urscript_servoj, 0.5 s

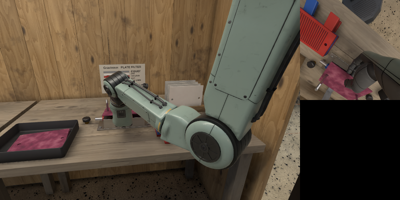R joints 25 2 100 -21 -75 -142, 502 -335 918, 44 -84 -32, -15 28 -95, 18, tips 20 38 148, 27 75 150, 5 75 150, -16 75 146. Torso joints 763. Base. Camera 158 280 1261, 32 -87 -37, -94 -35 0
servoj([0.4408, 0.0408, 1.7432, -0.3609, -1.3070, -2.4846])
rq_move(216)
set_thumb([0.020, 0.038, 0.148])
set_index([0.027, 0.075, 0.150])
set_middle([0.005, 0.075, 0.150])
set_ring([-0.016, 0.075, 0.146])
set_torso([0.763])
set_base([0.000, 0.000, 0.0000])

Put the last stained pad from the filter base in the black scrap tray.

servoj([0.4340, 0.0264, 1.7325, -0.4194, -1.2173, -2.4494])
rq_move(241)
set_thumb([0.020, 0.047, 0.149])
set_index([0.027, 0.071, 0.149])
set_middle([0.005, 0.074, 0.149])
set_ring([-0.016, 0.066, 0.146])
set_base([0.000, 0.000, -0.0001])
